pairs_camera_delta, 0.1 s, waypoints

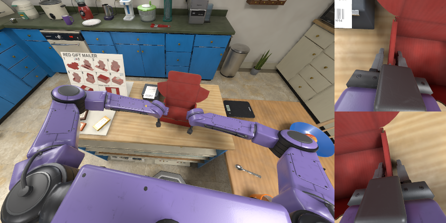R 177 30 739, 18 1 98, 97 16 -18, 36. L -28 -12 768, 12 -1 99, 96 26 -11, 36. Base. Head 10 56. Camera 654, 0 -56 -83

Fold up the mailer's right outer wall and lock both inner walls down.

R: position x=+0 y=+6 z=+9 rotation rx=+0.8 ry=+1.2 rz=-0.5 | L: position x=+0 y=+5 z=+11 rotation rx=+1.3 ry=-0.8 rz=+0.1 | base forward=+0 left=+0 turn_left=+0.0 | head pan=+0.0 tilt=-0.3
